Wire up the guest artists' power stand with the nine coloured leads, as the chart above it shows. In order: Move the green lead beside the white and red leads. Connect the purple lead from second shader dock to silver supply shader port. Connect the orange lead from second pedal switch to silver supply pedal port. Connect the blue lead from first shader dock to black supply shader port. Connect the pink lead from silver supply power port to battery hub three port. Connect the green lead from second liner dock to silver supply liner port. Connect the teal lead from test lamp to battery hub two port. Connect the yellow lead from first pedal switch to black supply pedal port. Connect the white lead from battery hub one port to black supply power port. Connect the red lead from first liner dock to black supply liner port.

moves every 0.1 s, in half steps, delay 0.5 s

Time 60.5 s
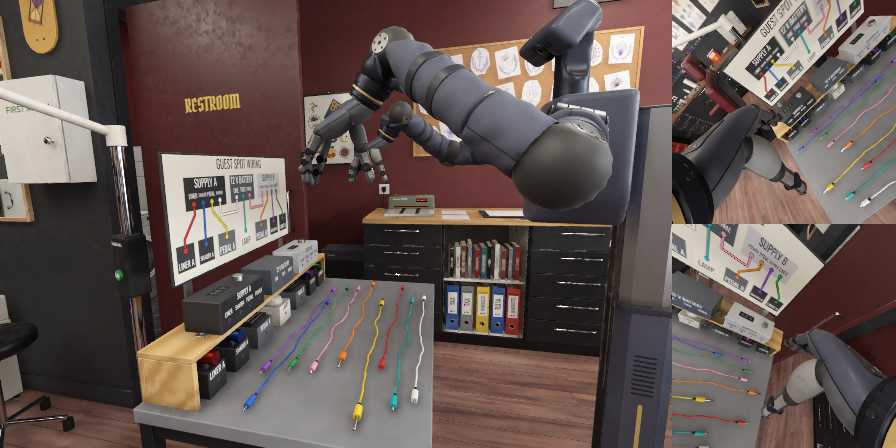C509 R524511543500600500411500545096t515488623i521606624m504606625r487607622l472604602e602491583 L501505416500600500589500455096t515512623i521394624m504394625r487393622l472396602e561503351

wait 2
R500502500e502496502 Le500506502
Re502492502 L500502500e501508506
Re504490504 Le501508508
Re504488504 Le503508508
Re506484503 Le505506508
Re506482503 Le509502507
Re506482503 Le511498507
Re506482503 Le511496507
Re506484501 Le511496507
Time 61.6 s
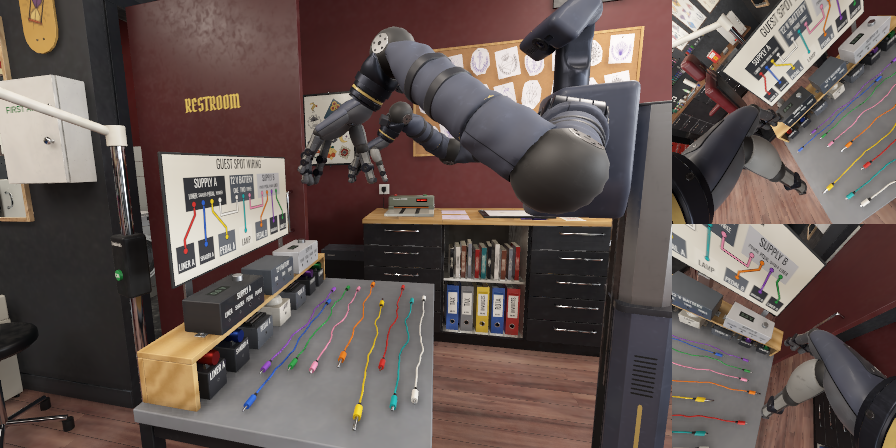C509 R524511543500600500411500545096t515488623i521606624m504606625r487607622l472604602e603489583 L501505416500600500589500455096t515512623i521394624m504394625r487393622l472396602e561504353

R500498500e504486502 L502498500e511496505
Re504488502 Le508494503
hold
hold
hold
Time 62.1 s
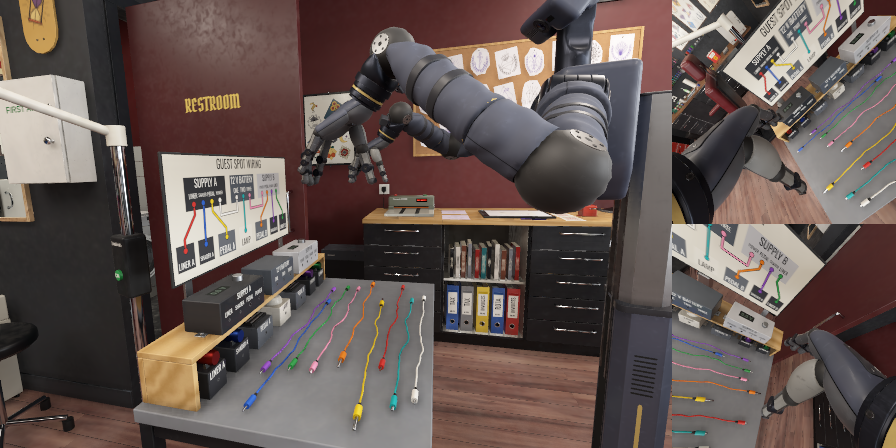C509 R524511543500600500411500545096t515488623i521606624m504606625r487607622l472604602e605484584 L501505416500600500589500455096t515512623i521394624m504394625r487393622l472396602e564504355

hold
L500498500
Li499500500m500505500r500501500
Li497500500m500529496r500518501l500505503
Li496500500m501553477r501547490l503533506
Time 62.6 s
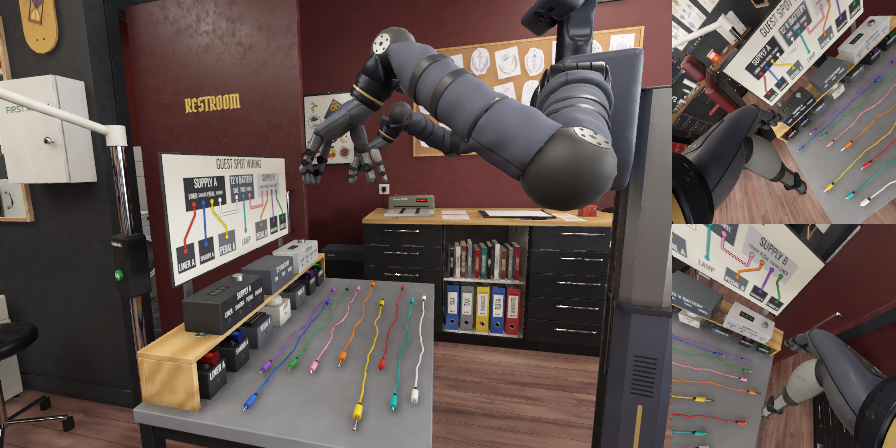C509 R524511543500600500411500545096t515488623i521606624m504606625r487607622l472604602e605483584 L501505416500600500589500455096t515512623i521394624m504394625r487393622l472396602e565503355

Li496500500m502551460r502561461l507560489
Li497500500m502528457r502542450l507555459
Lm501509473r501515460l502526455
Lm500501490r501502482l501504472
Lm500501497l500500493
Lr500500498l501500498
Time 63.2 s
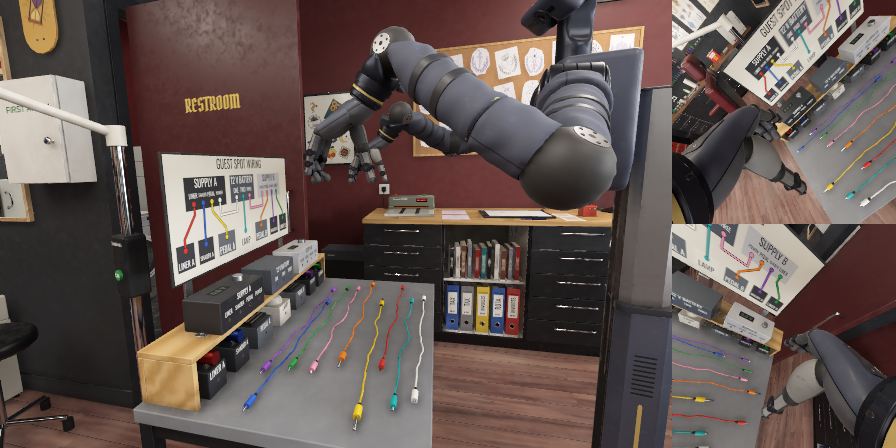C509 R524511543500600500411500545096t515488623i521606624m504606625r487607622l472604602e605483584 L501505416500600500589500455076t515512623i517395624m505447601r488445607l476434607e565503355

Ri499500500m500495500r500499500 Ll501500498
Ri497500500m500471496r500482501l500495503
Ri495500500m501447477r501452490l503467506 Ll500500499
Rm502449460r502439461l507440489
Ri497500500m502471457r502459450l507445459 Ll500499499
Rm501491473r501485464l502474455
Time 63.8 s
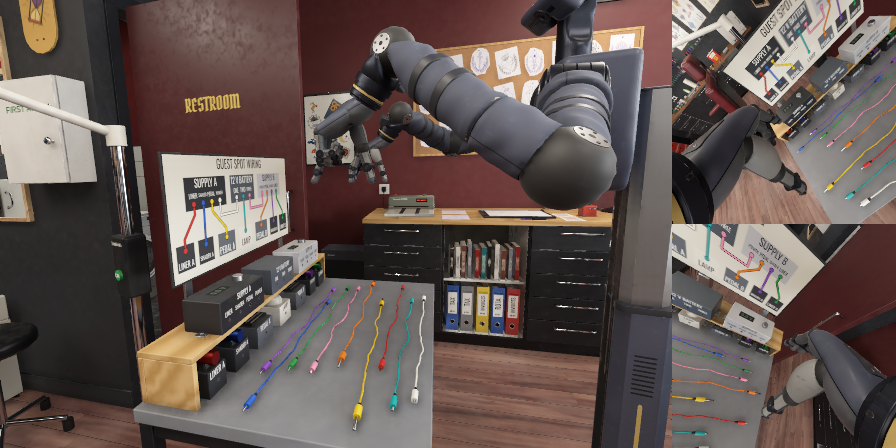C509 R524511543500600500411500545096t515488623i521606624m504606625r487607622l472604602e605483584 L501505416500600500589500455071t515512623i515396624m506457575r490460567l479462562e565503355

Rm500499490r501498482l501496472
Rm500500497l500500493
Rr500501496l501500498
R502500498498500500500r500500498l501500498
R501506492494500501500r500500499
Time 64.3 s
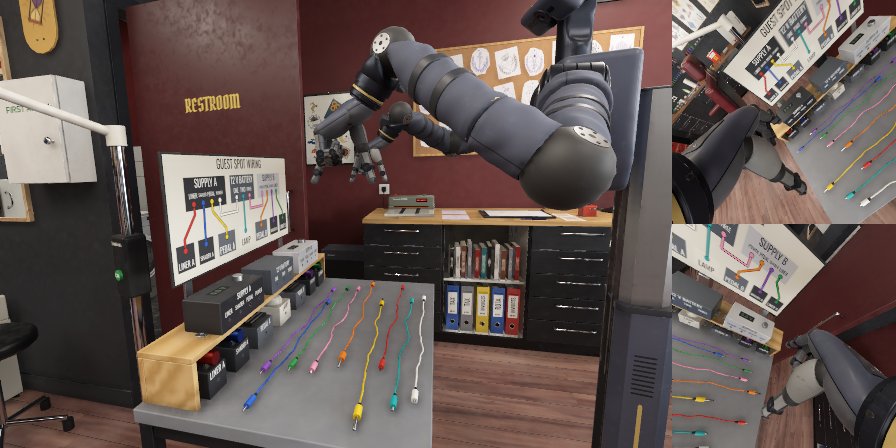C509 R524511543500600500411500545072t515488623i515605624m506544577r490540574l479538570e605483584 L501505416500600500589500455071t515512623i515396624m506457574r490460566l479461560e565503355

R502512482486500499500l500500499e504506502
R505518471476500498500l500501499e506512501
R508522459468500499500e511514505
R511524449460502498500e513522505
R514520438451504497500e515526505
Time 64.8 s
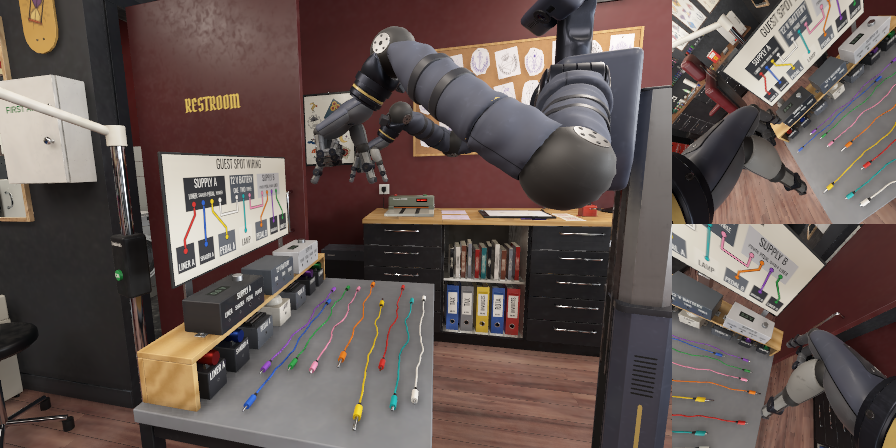C509 R524511543500600499411500545072t515488623i515605624m506544574r490540566l479538561e605483584 L501505416500600500589500455071t515512623i515396624m506457574r490460566l479461559e565503355

R517518430441506494500e516534502
R521512424433510490500e520538504
R522500419424514487500e525538506
R524486419418518484500e529540505
R525472423410522479500e533544505
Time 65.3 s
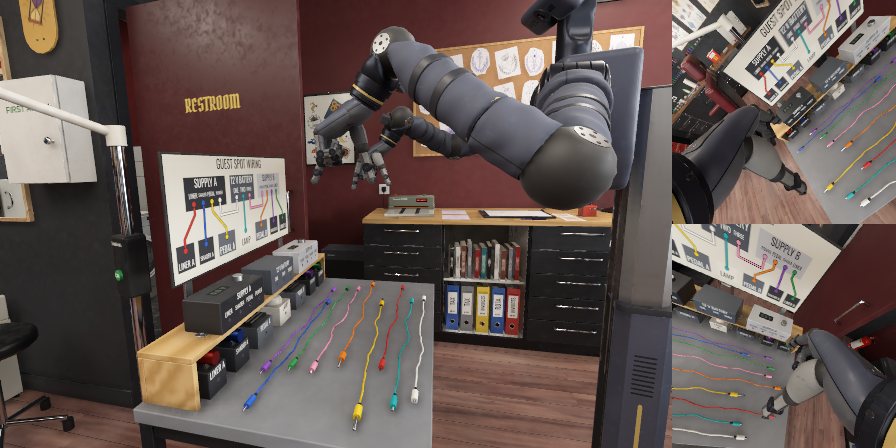C509 R526516531501596472411514544072t515488623i515605624m506544574r490540566l479539559e608488585 L501505416500600500589500455071t515512623i515396624m506457574r490460566l479461559e565503355

R522456434403526473500e536548502
R513440448397530470500e538548500
R502428464396532468500e538546498
R492426485398534468500e534542497
R482426506403534469500e532540495
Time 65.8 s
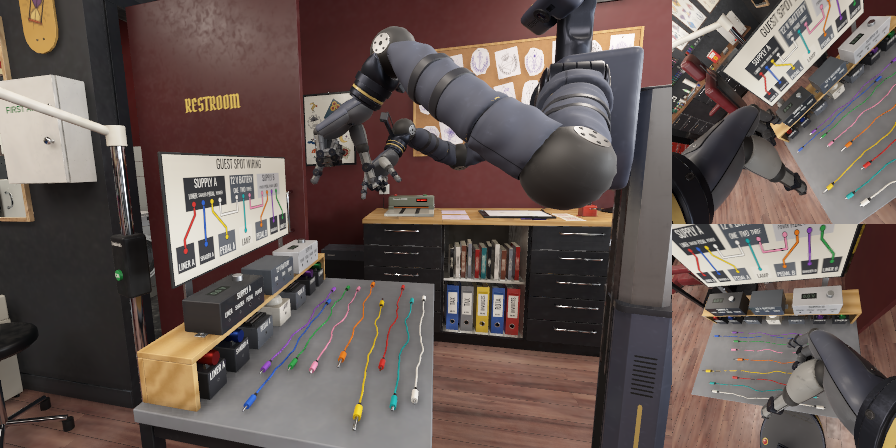C509 R532515508502557418420551533072t515488623i515605624m506544574r490540566l479539559e614498586 L501505416500600500589500455071t515512623i515396624m506457574r490460566l479461559e565503355

R474430523405534471500e527538491
R470440541407534473500e525536490
R469452557407534473500e527536489
R471466573407534471500
R474482589405534471500
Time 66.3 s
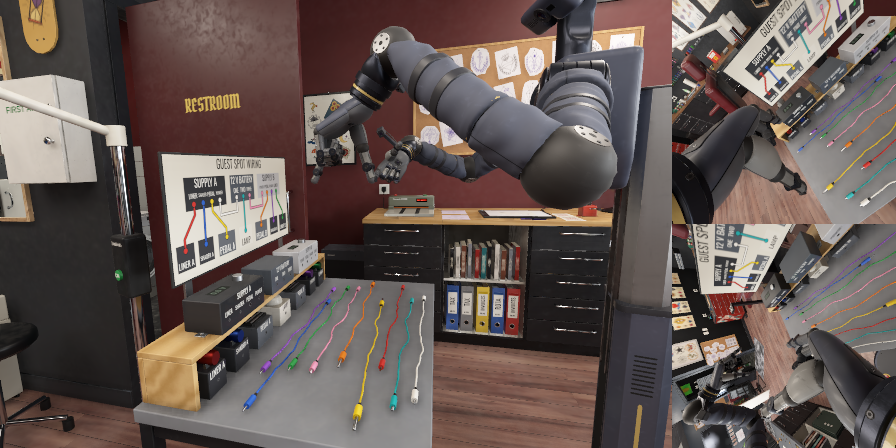C509 R531492498475464410445582483072t515488623i515605624m506544574r490540566l479539559e623510586 L501505416500600500589500455071t515512623i515396624m506457574r490460566l479461559e565503355

R479502598405536471500
R486524604407536471500e529530487
R492544607409536471500e529528487
R502562606409538473500e529530485
R514578601411540474500e527528485
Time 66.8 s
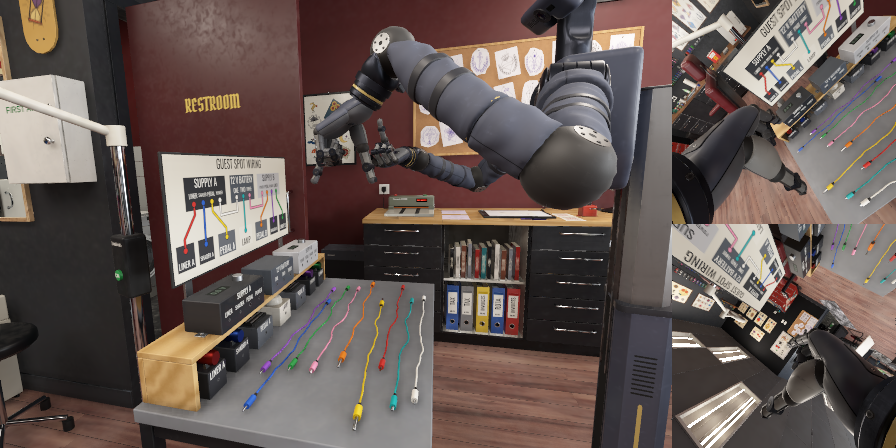C509 R522479517440424476452559435072t515488623i515605624m506544574r490540566l479539559e630518583 L501505416500600500589500455071t515512623i515396624m506457574r490460566l479461559e565503355

R525592594415540476500e529526485
R536600585421542476500e529524485
R545604572427542477500e527522485
R556606559432544479500e525520486
R563604548438544480500e523518486
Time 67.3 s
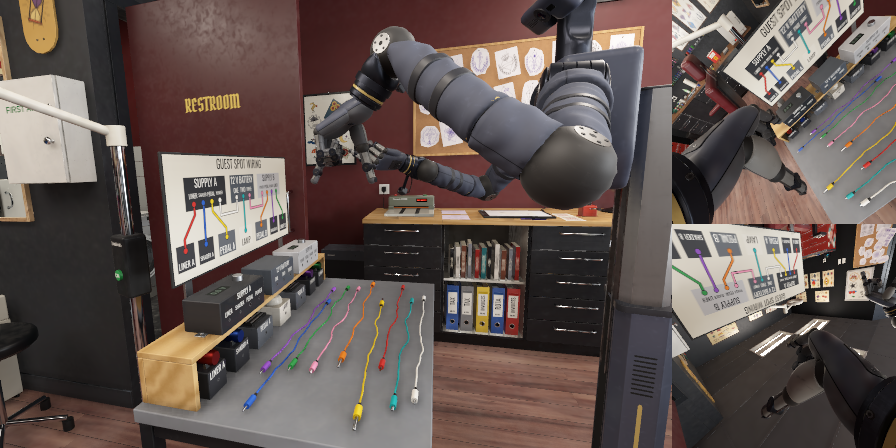C509 R520491545427451548439515423072t515488623i515605624m506544574r490540566l479539559e638525580 L501505416500600500589500455071t515512623i515396624m506457574r490460566l479461559e565503355

R566600538444544481500e521518488
R569592527450542483500e519516488
R572584517456540482500e519514488
R571574511462538484500e517512488
R567564506468534485500e515510488
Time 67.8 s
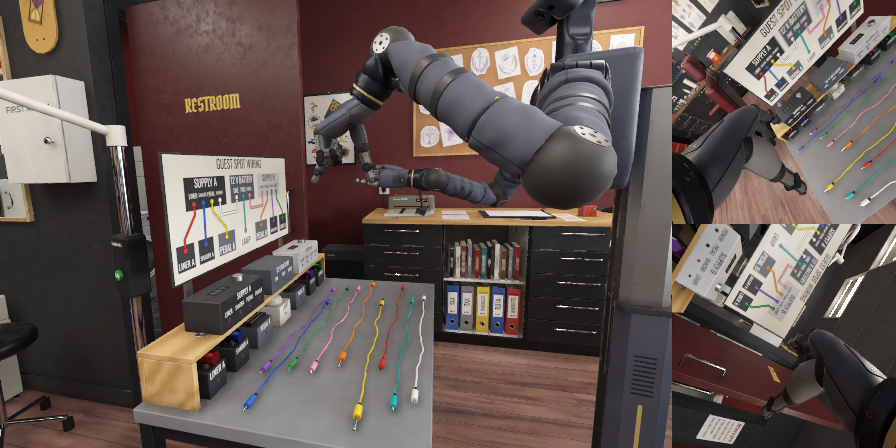C509 R532520567450513586413485452072t515488623i515605624m506544574r490540566l479539559e645531576 L501505416500600500589500455071t515512623i515396624m506457574r490460566l479461559e565503355

R560554502474532484500e511508491
R554544501479528486500e509506491
R546536498483522490500e509506493
R538526496487518491500e508506495
R528518497491514493500e504504496
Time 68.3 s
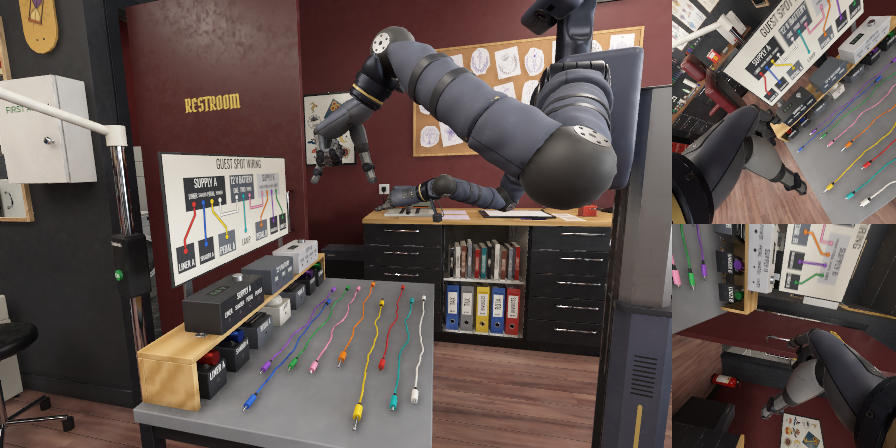C509 R554546572490556582401489495072t515488623i515605624m506544574r490540566l479539559e651534574 L501505416500600500589500455071t515512623i515396624m506457574r490460566l479461559e565503355

R518512498494510497500e502502498
Re500502498
hold
hold
hold
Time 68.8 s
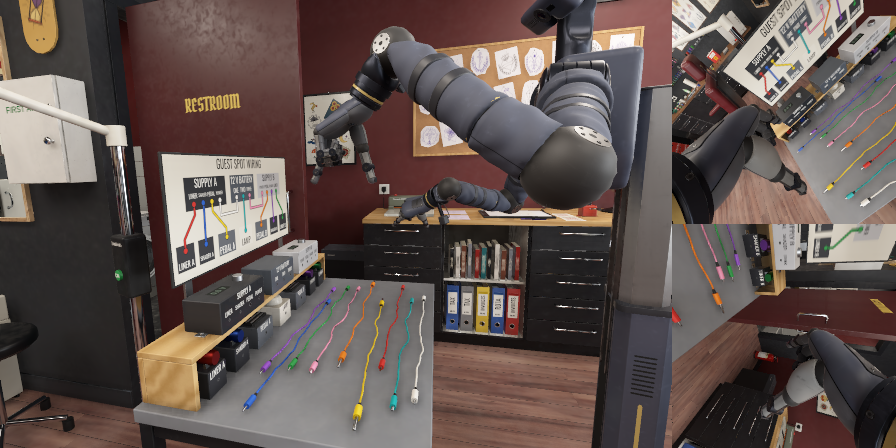C509 R566556572511567573401499516072t515488623i515605624m506544574r490540566l479539559e654535572 L501505416500600500589500455071t515512623i515396624m506457574r490460566l479461559e565503355

L503512514494502505500t500492501i500508501
L507528527489504507500t500488501i500512501
L512546545483508512500t500487501i500511500
L516560557477510516500t500489497i500506498
L518568565474510519500t500489490i500509488e481500512
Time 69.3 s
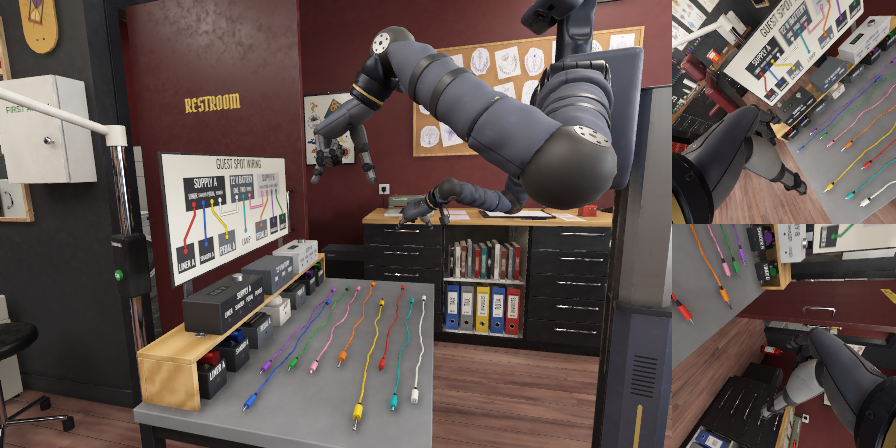C509 R567557571513568572402500518072t515488623i515605624m506544574r490540566l479539559e654536572 L501505416500600500589500455071t515512623i515396624m506457574r490460566l479461559e565503355

L518570565474510519500t501488483i501511482e474522527
L516572565476512518500t501491486i501509485e474546545
L516574565476512518500t501489492i501509493
L518572565474512519500t501489497i501510499
L518570565474512519500t501488499i501512500
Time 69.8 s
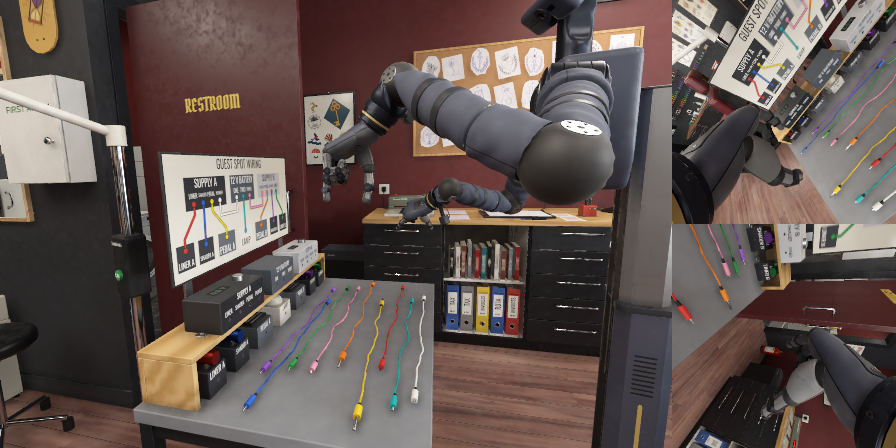C509 R567556571513568572402500518072t515488623i515605624m506544574r490540566l479539559e654536572 L504518427488598483586502449042t515492621i515414623m506457574r490460566l479461559e563502356

L518570565474512519500i500505500
L518572565474512521500i500504500
L518572563474510521500t500503500i501504499
L516568559476510518500t500498497i502512495m500500498r500500498l500500498
L513554547479508514500t500499500i500501500m500499500r501500500l500501500
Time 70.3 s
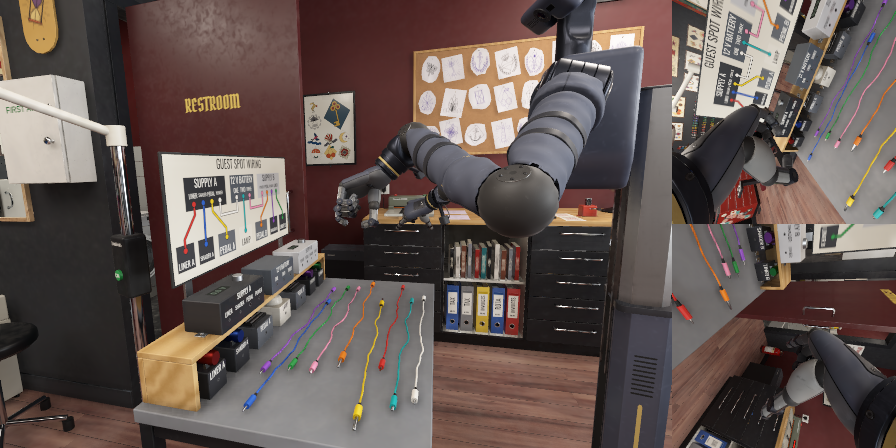C509 R567556571513568572402500518072t515488623i515605624m506544574r490540566l479539559e654535572 L507537443469588463580502440015t517475606i517432608m506457574r490460566l479461559e557517371

L509538533487506509500t500496499i500502500m500499500r500500499l501500500
L506520516494504505500t500500501i499495502m500500501r500500501l500500501
L502508504498502502500
Lt500501501
hold
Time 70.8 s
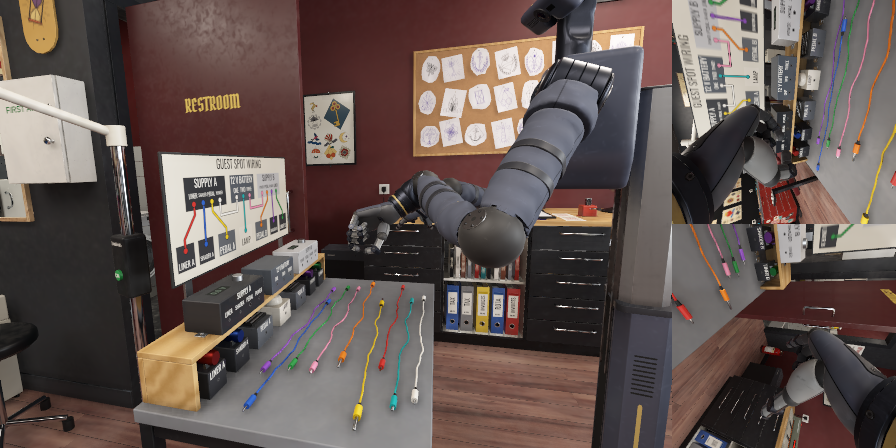C509 R567557572513568572402500518072t515488623i515605624m506544574r490540566l479539559e654535572 L511555460451570447573500432007t518470606i518440606m506456573r490460566l478461559e558531388

B500500501
Ll501500500 B500500507
B499500520
B499500535
R500498496 L500500496 B499500548
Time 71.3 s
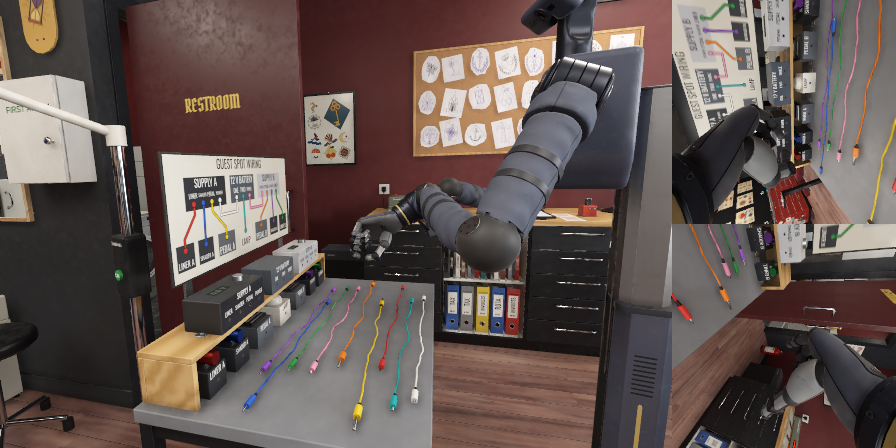C509 R567556571513568572402500518072t515488623i515605624m506544574r490540566l479539559e654535572 L511556461449568447573500431008t518470606i518437607m506457574r490460566l478461559e558532390

R498498494 L500500494 B499500559
B498500567
B498500573
B498500575
R500500500 B498500575
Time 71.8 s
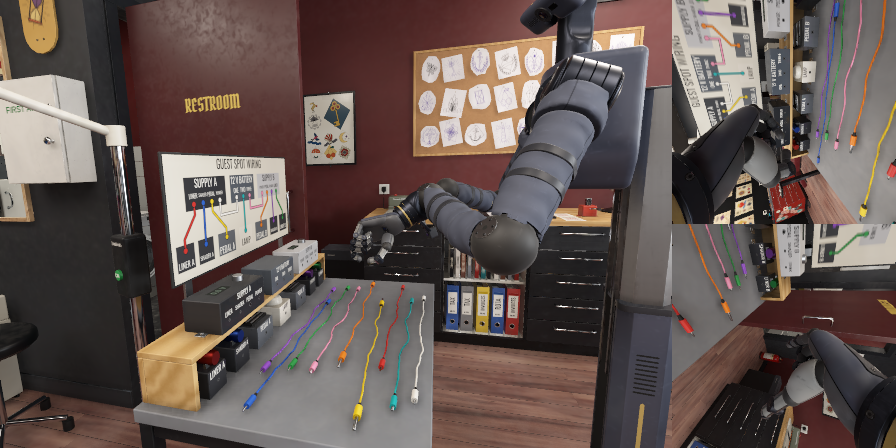C509 R558557564506568573400500509072t515488623i515605624m506544574r490540566l479539559e644535572 L513556448455568442578500438008t518470606i518437607m506457574r490460566l479461559e565532382

B498500571
B498500565
B499500555
R501500503 B499500544
B499500531
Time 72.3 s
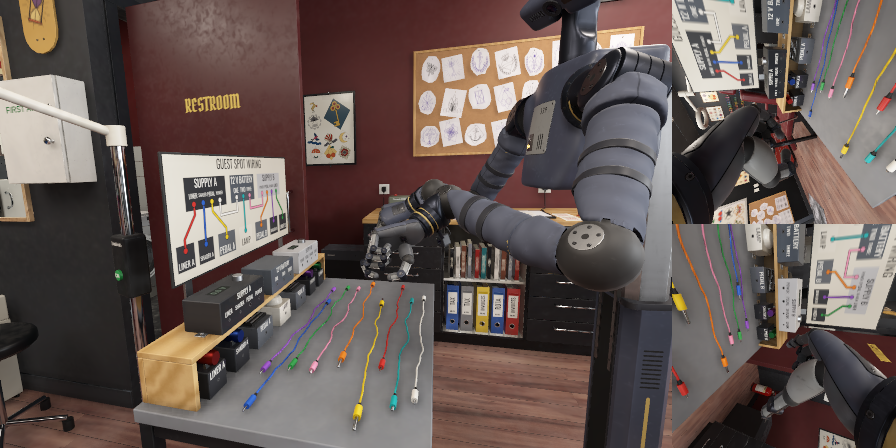C509 R535556536487568572402500482072t515488623i515605624m506544574r490540566l479539559e616536567 L522556413471568433592500461008t518470606i518437607m506457574r490460566l479461559e590532363

R501500503 L498498504 B499500517
R503500504 B503500506
L498500504 B514500503
B529500505
R491504500501500498500 B542500508
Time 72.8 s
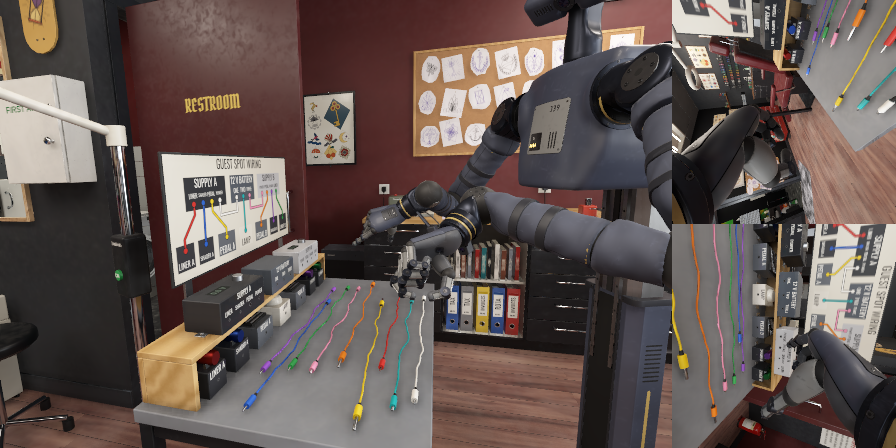C509 R524556513473568568407500464072t515488623i515605624m506544574r490540566l479539559e597536559 L534556390484568429598500479008t518470606i518437607m506457574r490460566l479461559e611532354

B552500511
B559501513
B561501514
B558501512
B551500510
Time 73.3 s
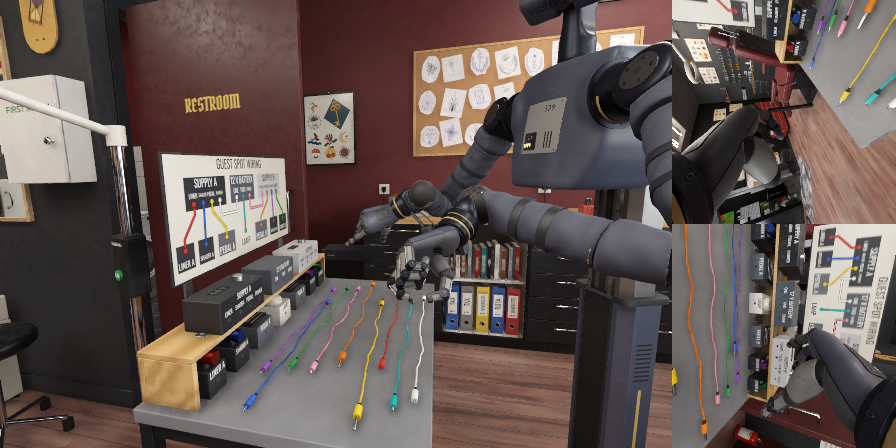C509 R510556509471568567408500461072t515488623i515605624m506544574r490540566l479539559e584535557 L523556386486568428598500482008t518470606i518437607m506457574r490460566l479461559e603532352

B541500509
B528500507
B513500503
B502500493
B499500478
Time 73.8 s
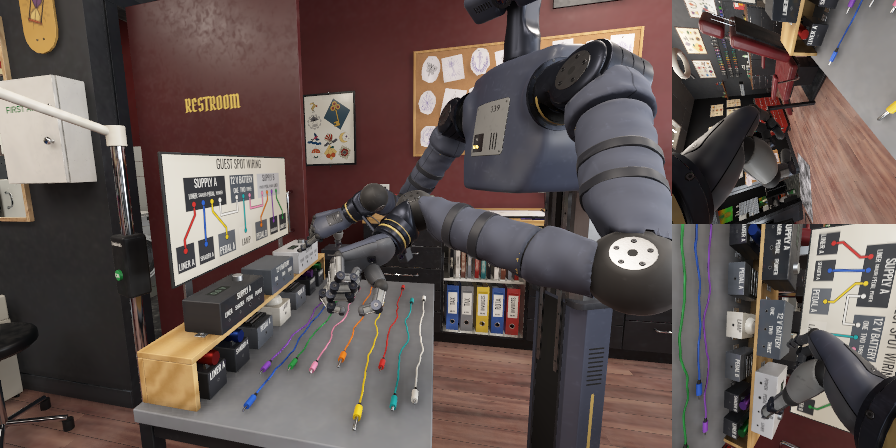C509 R480557500469568566410500457072t515488623i515605624m506544574r490540566l479539559e550535550 L498557377490568428599500486008t518470606i518437607m506457574r490460566l479461559e577532347

L505496503 B499500461
L495500504 B499500447
R494504504 B500500437
R500500504 B500500431
B500500429
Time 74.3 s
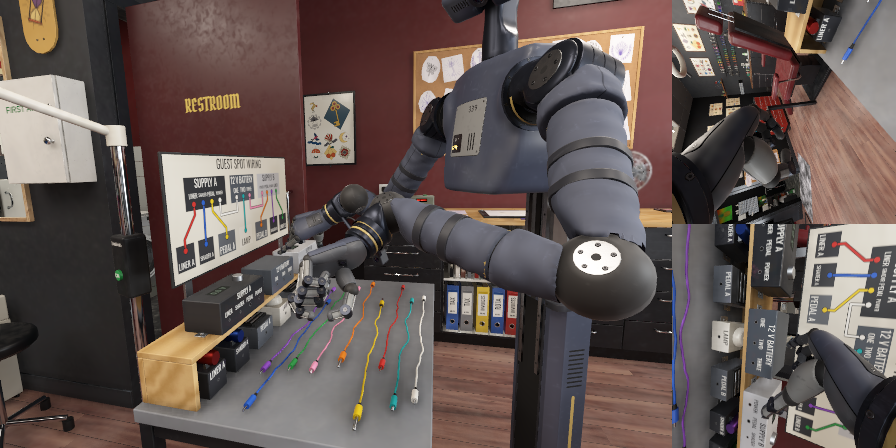C509 R474556500470568567409500459072t515488623i515605624m506544574r490540566l479539559e544535550 L491556377489568428599500485008t518470606i518437607m506457574r490460566l479461559e569532346

L504498501 B499500433
B499500440
B500500452
R498500498 B500500467
R496500497 L499500496 B500500484
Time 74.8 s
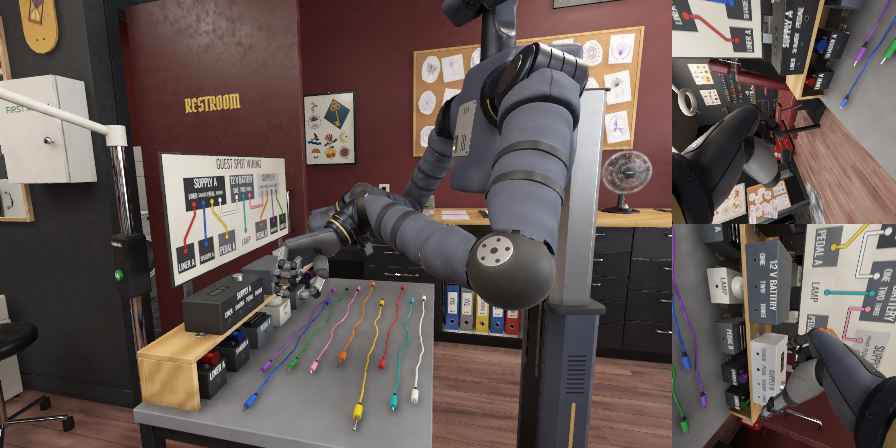C509 R487557529486568572402500480072t515488623i515605624m506544574r490540566l479539559e567535561 L475556405473568432593500462008t518470606i518437607m506457574r490460566l479461559e545532357

R499500496
L503500494
hold
R498500500 L500500500
hold
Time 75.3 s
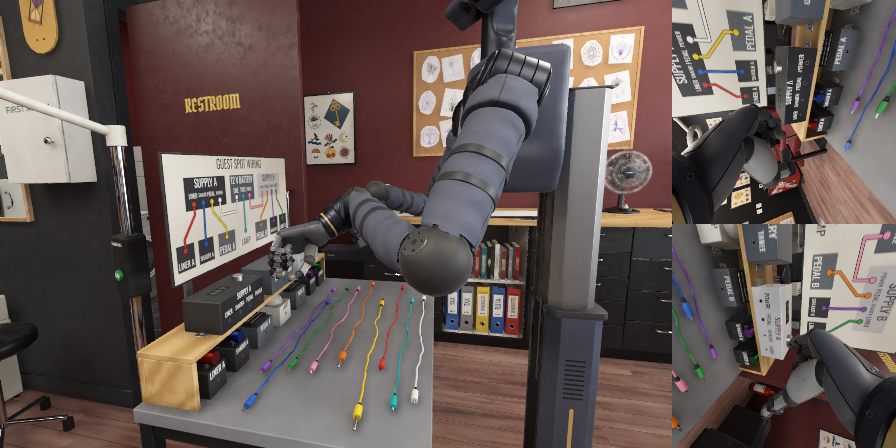C509 R500557546497568573400500496072t515488623i515605624m506544574r490540566l479539559e584535565 L469556426462568437586500449008t518470606i518437607m506457574r490460566l479461559e530532367

hold
hold
R502508502500502500500t500501500i500495501 L500510502500498500500
R503520506498504502500t500510501i500486501 L501522504502496500500
R505536511498508502500t500513501i500484497 L503534508504494500500
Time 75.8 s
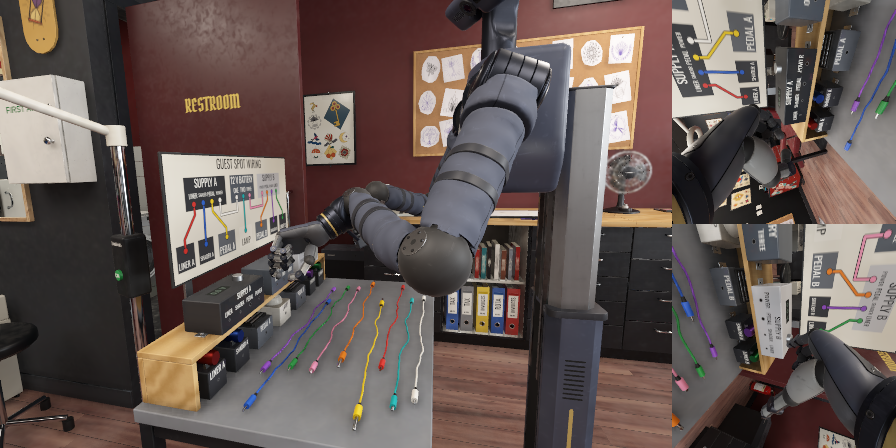C509 R500557545497568573400500496072t515488623i515605624m506544574r490540566l479539559e584536564 L469556425462568437586500449008t518470606i518437607m506457574r490460566l479461559e531532366

R504544515498510502500t500513499i500487492 L503544510504494500500
R506548515498512504500t500511493i501487483 L503550510504492500500
R506548515498512504500t500513485i501489486 L501550510504492500500
R506550515498510502500t500511485i501490492 L501550510504492500500
R504550517498510504500t501512490i501490499 L501550512504492502500
R506550517496512503500t501511495i501488500 L501548512504492502500
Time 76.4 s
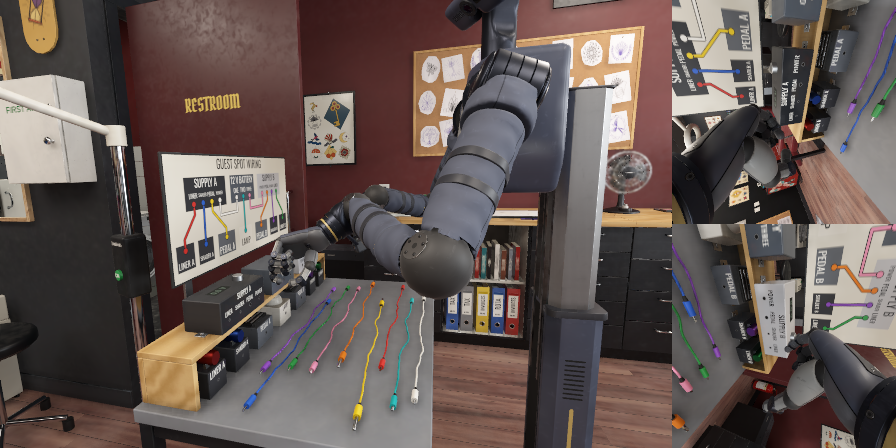C509 R501562547499569572400499500052t515499624i515588623m506544574r490540566l479539559e586537563 L470562426464569437588501452008t518470606i518437607m506457574r490460566l479461559e532535368

R506548515496512503500t501509498i500495500 L502548512504492500500
R506548515498510504500t501509500i500496500e505506493 L503550510504490500500e505512523
R506550515498510502500t501506500i500498500e503504494 L503550510504492500500
R506548517498512502500t500501500i500499500 L501548512504492500500
R504548515498512504500t500501498i501493497m500500499r500500499l500500499 L501550510504492500500
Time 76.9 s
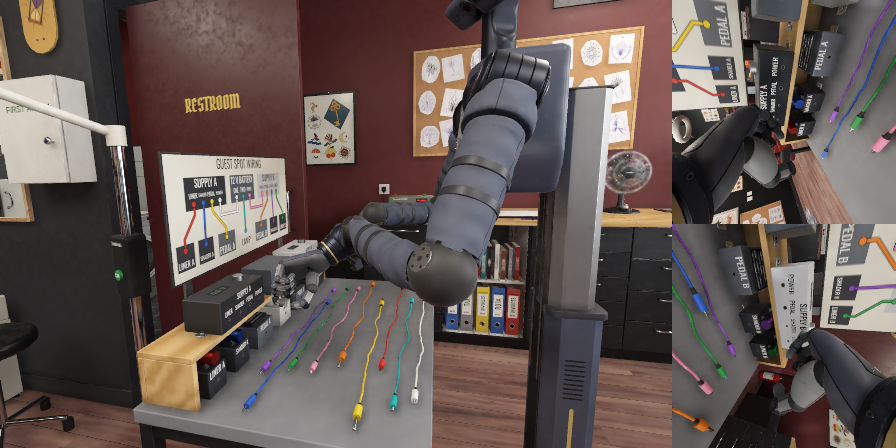C509 R502575551505571570401497510023t516519607i517569608m506544574r490540566l479539559e590539561 L470575429468571437591504458008t518470606i518437607m506457574r490460566l479461559e536540374

R506550515496510503500t500499500i500499500m500499500r500501500l500499500 L501550512504492500500
R506550515496510503500t501503499i501496499m500500499l500500499 L503548510504492500500
R506546515498510504500t501510497i501492497m500500497r500500497l500501498 L503546510504492500500
R504540513498510502500t500501501i500502501m500500501r500499500l500500501 L501542510504492500500
R503528508498506502500m500500502r500500501l500500501 L501528506
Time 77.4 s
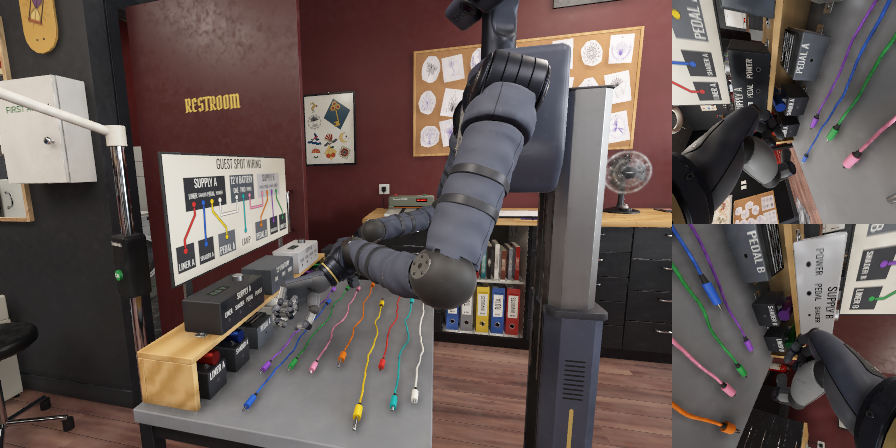C509 R504588555511573568402495521010t517529606i518564608m506544574r490540566l479539559e591541558 L471589432474573437594505466008t518470606i518437607m506457574r490460566l479461559e538543381

R501514504i499506502 L502514502502498500500
R502506500500502500500
L500500500
hold
hold
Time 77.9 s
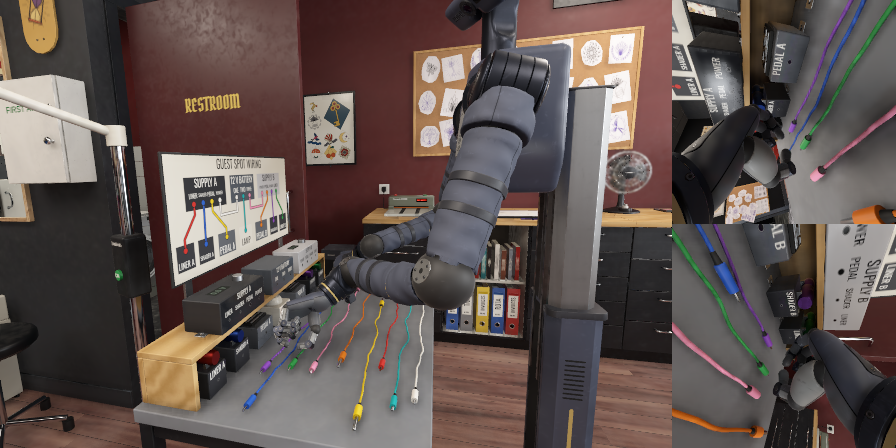C509 R506601559515575564405493530003t518533605i518560607m506543573r490540565l478539559e592543554 L471601435478575438596506473008t518470606i518437607m506457574r490460566l479461559e540546388

L500500500
hold
R500498500
hold
R500502500 L500502500
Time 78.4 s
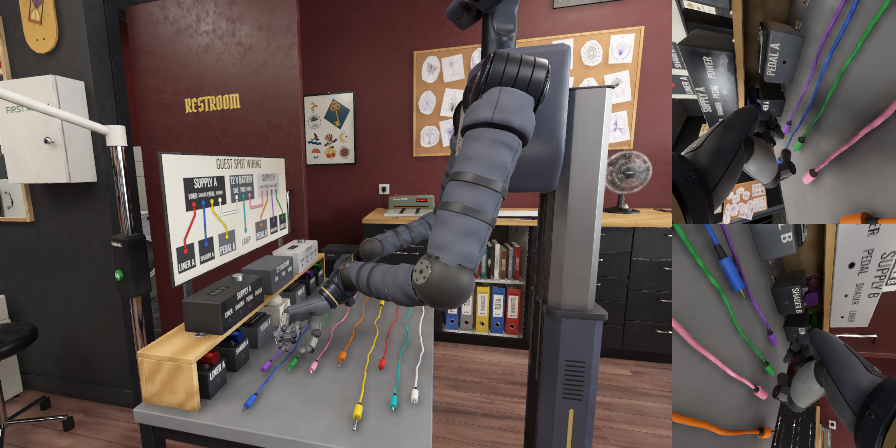C509 R506602559516575564405493531008t517531607i518563608m506543574r490540566l478539559e591544554 L471602435478575438596507474008t518470606i518437607m506457574r490460566l479461559e540546388

R500510500500496500500 L500510500
R500520500500494500500 L502520500
R500530500500494500500 L502530500
R500534498 L500532500502500502500
R500526498500498502500 L500528498
R502518500t501500500 L500518500500500500500
R504518502t503500500 L500510500
Rt505499500
